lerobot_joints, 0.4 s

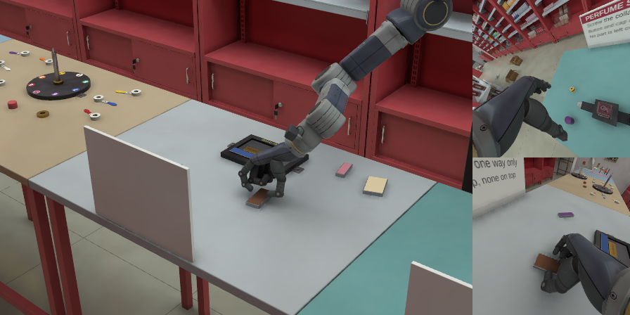R joints 49 50 -68 75 4 -88 115, 592 -418 832, 41 -2 -91, -5 -100 0, 23, tips 17 21 107, 16 73 108, 7 44 74, -10 40 66, -22 40 59. L joints -28 81 53 95 -66 -92 -20, 539 330 1089, 3 0 -100, -81 -58 -2, 96, tips 15 12 123, 21 -106 124, 4 -106 125, -13 -107 122, -28 -104 102. Torso joints 547. Base. Camera 1800 213 1695, -76 -43 -49, -49 87 -2
{"right_j1.pos": 48.8, "right_j2.pos": 50.3, "right_j3.pos": -67.9, "right_j4.pos": 74.9, "right_j5.pos": 3.6, "right_j6.pos": -87.9, "right_j7.pos": 114.9, "right_grip.pos": 24, "right_thumb_x.pos": 16.8, "right_thumb_y.pos": 20.5, "right_thumb_z.pos": 106.9, "right_index_x.pos": 16.4, "right_index_y.pos": 73.3, "right_index_z.pos": 107.8, "right_middle_x.pos": 6.5, "right_middle_y.pos": 43.6, "right_middle_z.pos": 73.7, "right_ring_x.pos": -9.9, "right_ring_y.pos": 40.5, "right_ring_z.pos": 65.5, "right_little_x.pos": -21.8, "right_little_y.pos": 39.7, "right_little_z.pos": 58.6, "left_j1.pos": -27.7, "left_j2.pos": 81.4, "left_j3.pos": 53.0, "left_j4.pos": 94.9, "left_j5.pos": -66.0, "left_j6.pos": -92.1, "left_j7.pos": -19.7, "left_grip.pos": 100, "left_thumb_x.pos": 15.0, "left_thumb_y.pos": 12.0, "left_thumb_z.pos": 123.1, "left_index_x.pos": 21.1, "left_index_y.pos": -105.6, "left_index_z.pos": 124.2, "left_middle_x.pos": 4.0, "left_middle_y.pos": -106.2, "left_middle_z.pos": 125.3, "left_ring_x.pos": -12.6, "left_ring_y.pos": -106.9, "left_ring_z.pos": 121.5, "left_little_x.pos": -28.2, "left_little_y.pos": -104.4, "left_little_z.pos": 102.2, "t1.pos": 546.8, "forward.pos": 0.0, "left.pos": 0.0, "turn_left.pos": 0.0}

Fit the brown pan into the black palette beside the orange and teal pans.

{"right_j1.pos": 48.8, "right_j2.pos": 49.6, "right_j3.pos": -68.2, "right_j4.pos": 74.1, "right_j5.pos": 3.0, "right_j6.pos": -86.6, "right_j7.pos": 115.2, "right_grip.pos": 24, "right_thumb_x.pos": 16.7, "right_thumb_y.pos": 20.3, "right_thumb_z.pos": 107.0, "right_index_x.pos": 16.2, "right_index_y.pos": 73.2, "right_index_z.pos": 107.8, "right_middle_x.pos": 6.5, "right_middle_y.pos": 43.6, "right_middle_z.pos": 73.8, "right_ring_x.pos": -9.9, "right_ring_y.pos": 39.7, "right_ring_z.pos": 66.1, "right_little_x.pos": -21.3, "right_little_y.pos": 38.7, "right_little_z.pos": 60.0, "left_j1.pos": -27.7, "left_j2.pos": 81.4, "left_j3.pos": 53.0, "left_j4.pos": 94.9, "left_j5.pos": -66.0, "left_j6.pos": -92.1, "left_j7.pos": -19.7, "left_grip.pos": 100, "left_thumb_x.pos": 15.0, "left_thumb_y.pos": 12.0, "left_thumb_z.pos": 123.1, "left_index_x.pos": 21.1, "left_index_y.pos": -105.6, "left_index_z.pos": 124.2, "left_middle_x.pos": 4.0, "left_middle_y.pos": -106.2, "left_middle_z.pos": 125.3, "left_ring_x.pos": -12.6, "left_ring_y.pos": -106.9, "left_ring_z.pos": 121.5, "left_little_x.pos": -28.2, "left_little_y.pos": -104.4, "left_little_z.pos": 102.2, "t1.pos": 546.7, "forward.pos": -0.1, "left.pos": 0.0, "turn_left.pos": 0.0}
